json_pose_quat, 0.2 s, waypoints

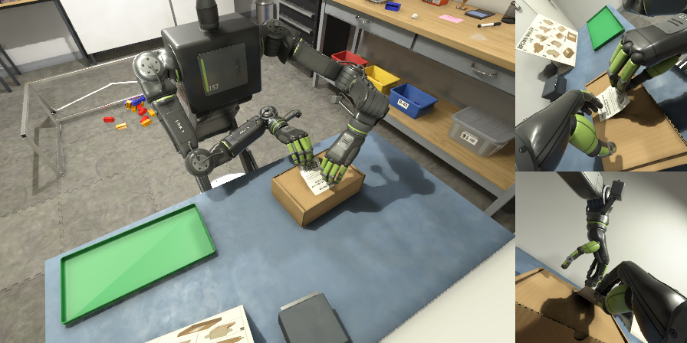R 440 117 135, 78 1 -62, 62 1 78, 0, tips 16 41 123, 20 51 125, 5 52 124, -12 48 120, -27 50 110. L 507 168 132, -3 14 -99, -18 97 14, 70, tips 15 -4 125, 21 -89 125, 4 -89 126, -12 -90 122, -27 -88 110. Base. Camera 901 -298 760, -60 30 -74, 49 87 -4
{"right": {"position": [0.440, 0.117, 0.135], "rotation": [0.305, 0.631, 0.643, 0.310], "gripper": 0.000, "thumb": [0.016, 0.041, 0.123], "index": [0.020, 0.051, 0.125], "middle": [0.005, 0.052, 0.124], "ring": [-0.012, 0.048, 0.120], "little": [-0.027, 0.050, 0.110]}, "left": {"position": [0.507, 0.168, 0.132], "rotation": [0.008, 0.089, -0.994, -0.070], "gripper": 0.070, "thumb": [0.015, -0.004, 0.125], "index": [0.021, -0.089, 0.125], "middle": [0.004, -0.089, 0.126], "ring": [-0.012, -0.090, 0.122], "little": [-0.027, -0.088, 0.110]}, "base": [0.000, 0.000, 0.000]}

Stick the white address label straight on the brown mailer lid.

{"right": {"position": [0.438, 0.111, 0.130], "rotation": [0.300, 0.619, 0.654, 0.314], "thumb": [0.019, 0.055, 0.118], "index": [0.021, 0.042, 0.120], "middle": [0.004, 0.046, 0.121], "little": [-0.027, 0.049, 0.110]}, "left": {"position": [0.508, 0.156, 0.119], "gripper": 0.071, "thumb": [0.015, -0.004, 0.124], "index": [0.021, -0.090, 0.125], "little": [-0.027, -0.092, 0.108]}}
